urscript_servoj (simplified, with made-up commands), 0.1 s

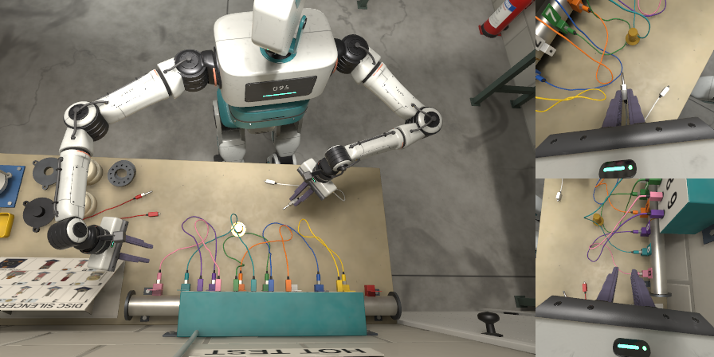R joints 88 70 -80 68 110 -89 -72, 509 -454 222, 15 40 -90, 94 -33 1, 30. L joints 78 42 -90 123 70 -64 20, 404 42 119, 19 -38 -91, -90 -45 0, 13. Torso joints 355. Base. Camera 654 -210 1214, -30 15 -94, 19 98 9
right: servoj([1.5386, 1.2260, -1.4000, 1.1942, 1.9271, -1.5506, -1.2499])
right: rq_move(196)
left: servoj([1.3590, 0.7295, -1.5726, 2.1426, 1.2136, -1.1228, 0.3431])
left: rq_move(229)
set_torso([0.355])
set_base([0.000, 0.000, 0.0000])

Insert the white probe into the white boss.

left: servoj([1.3827, 0.6895, -1.5403, 2.1213, 1.1836, -1.1889, 0.5237])
left: rq_move(236)
